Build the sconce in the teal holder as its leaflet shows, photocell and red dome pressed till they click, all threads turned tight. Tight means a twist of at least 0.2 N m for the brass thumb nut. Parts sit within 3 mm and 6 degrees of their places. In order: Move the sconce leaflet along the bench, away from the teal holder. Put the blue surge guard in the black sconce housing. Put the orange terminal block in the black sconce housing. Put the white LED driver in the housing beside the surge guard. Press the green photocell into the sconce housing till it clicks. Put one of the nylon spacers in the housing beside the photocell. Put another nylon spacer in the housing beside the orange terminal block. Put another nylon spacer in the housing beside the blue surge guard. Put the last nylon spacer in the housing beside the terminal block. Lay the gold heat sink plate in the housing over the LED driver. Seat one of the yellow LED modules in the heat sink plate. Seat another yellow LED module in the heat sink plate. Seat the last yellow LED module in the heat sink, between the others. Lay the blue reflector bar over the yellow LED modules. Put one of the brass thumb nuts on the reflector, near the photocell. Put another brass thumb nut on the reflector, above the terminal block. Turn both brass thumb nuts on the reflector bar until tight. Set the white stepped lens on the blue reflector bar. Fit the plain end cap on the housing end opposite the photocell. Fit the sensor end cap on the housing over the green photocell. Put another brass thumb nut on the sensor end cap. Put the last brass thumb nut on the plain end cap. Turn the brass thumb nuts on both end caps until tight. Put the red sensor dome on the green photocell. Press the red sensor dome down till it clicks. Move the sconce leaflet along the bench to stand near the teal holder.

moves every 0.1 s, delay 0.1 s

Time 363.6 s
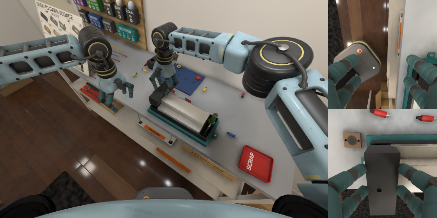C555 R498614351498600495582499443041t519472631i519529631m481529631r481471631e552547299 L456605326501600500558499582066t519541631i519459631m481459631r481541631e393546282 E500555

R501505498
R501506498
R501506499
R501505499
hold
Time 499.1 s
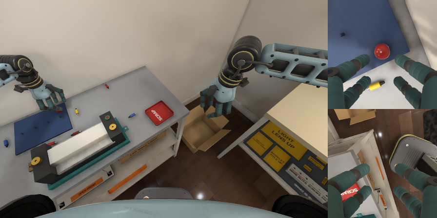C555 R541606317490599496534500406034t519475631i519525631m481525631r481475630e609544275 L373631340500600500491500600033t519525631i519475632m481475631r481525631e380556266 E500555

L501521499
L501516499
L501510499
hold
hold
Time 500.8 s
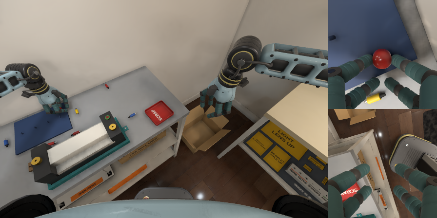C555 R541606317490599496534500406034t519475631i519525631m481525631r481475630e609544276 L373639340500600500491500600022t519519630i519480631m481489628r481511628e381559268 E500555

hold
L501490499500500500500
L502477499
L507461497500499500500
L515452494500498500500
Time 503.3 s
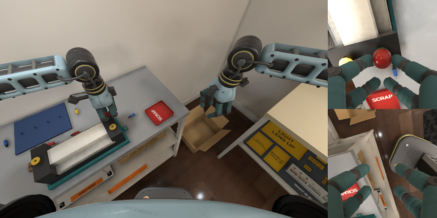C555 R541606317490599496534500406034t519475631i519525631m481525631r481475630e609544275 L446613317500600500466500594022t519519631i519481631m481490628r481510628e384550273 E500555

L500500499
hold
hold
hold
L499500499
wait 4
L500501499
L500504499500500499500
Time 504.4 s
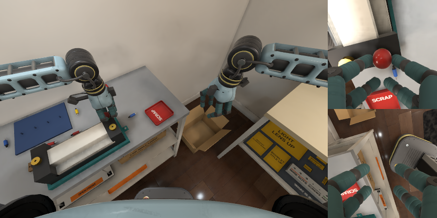C555 R541606317490599496534500406034t519475631i519525631m481525631r481475630e609544275 L446614317500600500465500594022t519519631i519481631m481490628r481510628e384550273 E500555

L500506499
L500506499
L500506499
L500506499
hold
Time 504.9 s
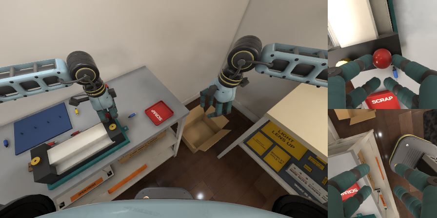C555 R541606317490599496534500406034t519475631i519525631m481525631r481475630e609544275 L446616317501600500465501594022t519519631i519481631m481490628r481510628e384551273 E500555

hold
L500499499
hold
hold
L500500499
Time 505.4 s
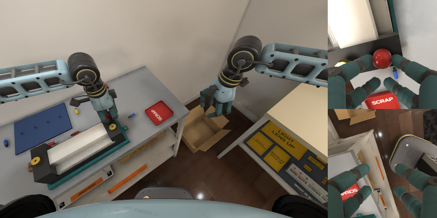C555 R541606317490599496534500406034t519475631i519525631m481525631r481475630e609544275 L445616317501600500466500594022t519519631i519481631m481490628r481510628e384551273 E500555

hold
hold
Lt500496499i500507499
Lt500499500i500502500
Lt500502500i500499500m500498500r500502500
Lt500504500i500497499m500496500r500504500
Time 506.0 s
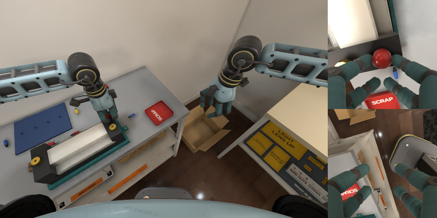C555 R541606317490599496534500406034t519475631i519525631m481525631r481475630e609544275 L445616317501600500465500594023t519519631i519480631m481490628r481510628e384551273 E500555

Lt500505500i500496499m500495500r500505500
hold
Lt500501500i500499500m500493502r500508502
Lm500492502r500508502
L500498499m500493502r500508502
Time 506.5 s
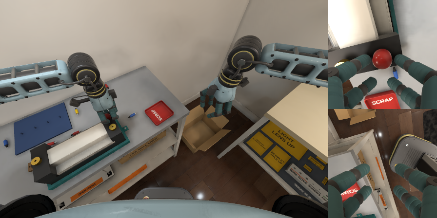C555 R541606317490599496534500406034t519475631i519525631m481525631r481475630e609544275 L446617317501600500465501594032t519524631i519476630m481483629r481517629e384551273 E500555

L500495499m500495501
L500491499m500497501
L500486499
L500484499
L500488498
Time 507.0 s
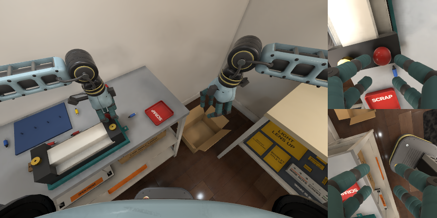C555 R541606317490599496534500406034t519475631i519525631m481525631r481475630e609544275 L445613317501600500465500594031t519524631i519476631m481477631r481523631e384550272 E500555

hold
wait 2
Lt500498500i500501500m500502500r500499500
Lt500488500i500511500m500512500r500489500
hold
Lt500495500i500508500m500507500r500492500
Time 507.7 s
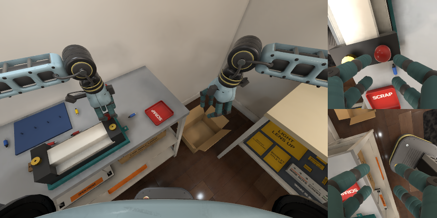C555 R541606317490599496534500406034t519475631i519525631m481525631r481475630e609544275 L445611317501600500465500594025t519520631i519479631m481479631r481521631e384549272 E500555

Lt500494498i500509497m500510497r500491497
Lt500499500i500502500m500501500r500499500
Lt500492497i500510496m500512495r500489496
Lt500501501i500499501m500500501r500501501
Lt500494497i500510496m500510496r500490496
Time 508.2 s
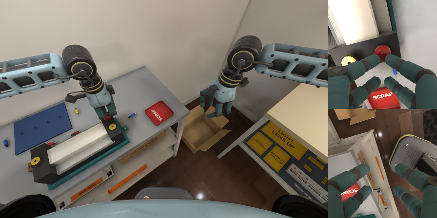C555 R541606317490599496534500406034t519475631i519525631m481525631r481475630e609544275 L445611317501600500465500594004t519510630i519490629m481491630r481509629e384549272 E500555

Lt500502501i500498501m500498501r500502501
Lt500502501i500496502m500496502r500503502
L500500499i500495503m500495502r500504502
L500502499
L500504499
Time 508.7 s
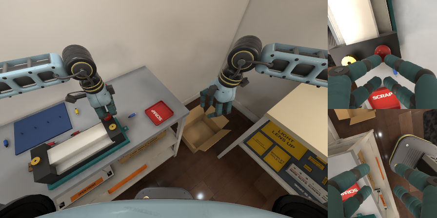C555 R541606317490599496534500406034t519475631i519525631m481525631r481475630e609544275 L445611317501600500465500594004t519510630i519490630m481491630r481510630e384549272 E500555

L501505499
L501504500
L500504500
L500504499
L500506499t500500501
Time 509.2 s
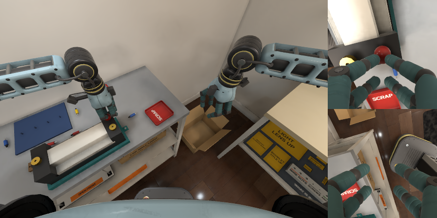C555 R541606317490599496534500406034t519475631i519525631m481525631r481475630e609544275 L446613317501600500465501594006t519511631i519489631m481489631r481511631e384550272 E500555

L500507499
L500508499500500500500t499500501
L499510499
L499511499
hold
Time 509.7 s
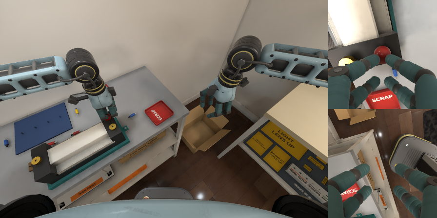C555 R541606317490599496534500406034t519475631i519525631m481525631r481475630e609544276 L445614318500600500466500594007t519511631i519489631m481489631r481511631e384550273 E500555

L500511499500500499500
L500507499
L499503499t500499500i500501501
L499501499
hold
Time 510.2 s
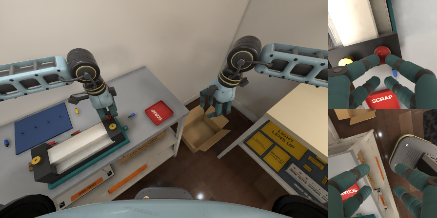C555 R541606318490599496534500406034t519475631i519525631m481525631r481475630e609544276 L445614318499600500466499594007t519511631i519488631m481489631r481511631e384550274 E500555

hold
L500491499t500502500i500499500m500497500r500503500
L500479500500499499500t500516500i500486500m500485500r500515500
L499464503500497496500t500522500i500478500m500481500r500519500
L498453506500494492500t500516500i500483500
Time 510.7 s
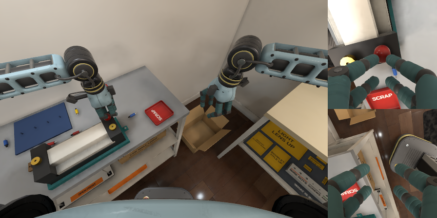C555 R541606317490599496534500406034t519475631i519525631m481525631r481475630e609544275 L446611317500600500465500594014t519516631i519485632m481485631r481515631e384550272 E500555

L497443511500490486500t500506500i500492499
L496436516499487481500
L495432520499484477500e493489487
L494431521499483476500e495488489
L495435520499484477500
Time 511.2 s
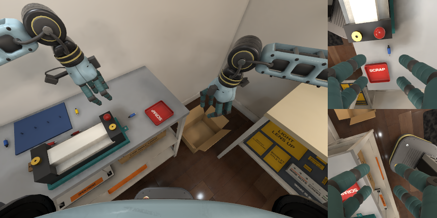C555 R541606317490599496534500406034t519475631i519525631m481525631r481475630e609544275 L445587323520598501453509588045t519531631i519470631m481470631r481530631e381545268 E500555

L496440517499486479500
L497450514500488482500
L497460511500490485500
L498475507
L499488503500497495500
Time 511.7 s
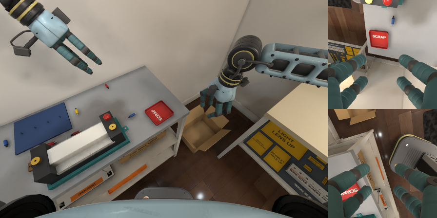C555 R541606317490599496534500406034t519475631i519525631m481525631r481475630e609544275 L443563330547588507441525577045t519530631i519470631m481470631r481530631e380542265 E500555

hold
L501499499
hold
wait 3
B499502500
B496505500
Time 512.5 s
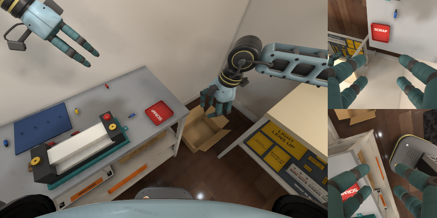C555 R541606317490599496534500406034t519475631i519525631m481525631r481475630e609544275 L443560331551586508440528575045t519530631i519470631m481470631r481530631e380542265 E500555

B493510500
B489514500
B486518500
B483522500
B481526500
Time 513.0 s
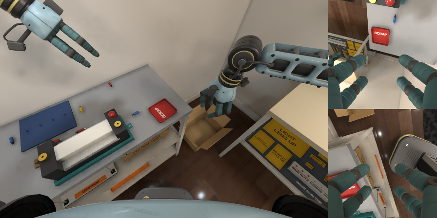C555 R541606317490599496534500406034t519475631i519525631m481525631r481475630e609544275 L443560331550586508440528575045t519530631i519470631m481470631r481530631e380541265 E500555

B478529500
B476532500
B473536500
B470540500
B468543500
